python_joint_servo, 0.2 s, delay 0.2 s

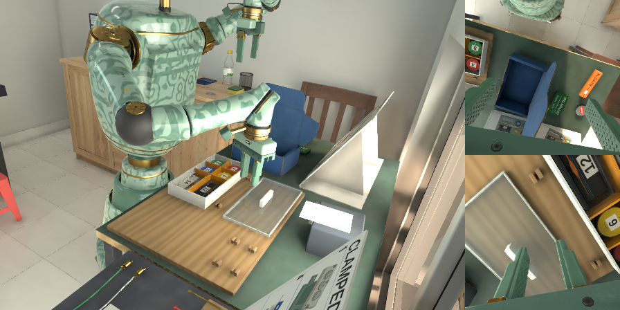R joints 76 38 -67 97 117 -125 35, 514 -197 88, -2 0 -100, -89 45 2, 35. L joints 141 40 -93 125 -88 112 -132, 330 138 337, 0 0 -100, 0 100 0, 110. Torso joints 274. Camera 765 -920 519, -35 83 -44, 90 43 10
right.servo_j([1.327, 0.661, -1.165, 1.701, 2.037, -2.181, 0.612])
right.gripper.move(0.035)
left.servo_j([2.456, 0.705, -1.622, 2.183, -1.533, 1.952, -2.305])
left.gripper.move(0.110)
torso.move(0.274)

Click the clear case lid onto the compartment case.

right.servo_j([1.317, 0.508, -1.066, 1.456, 1.967, -2.253, 0.157])
right.gripper.move(0.030)
left.servo_j([2.459, 0.705, -1.620, 2.181, -1.530, 1.955, -2.306])
torso.move(0.273)
